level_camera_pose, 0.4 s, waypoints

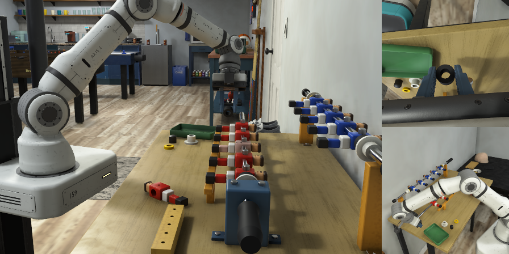R 124 253 1312, -5 89 -45, 99 0 -12, 30. Camera 331, 0 23 97, 100 0 0
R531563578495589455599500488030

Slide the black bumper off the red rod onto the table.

R517565559500600500599500488000
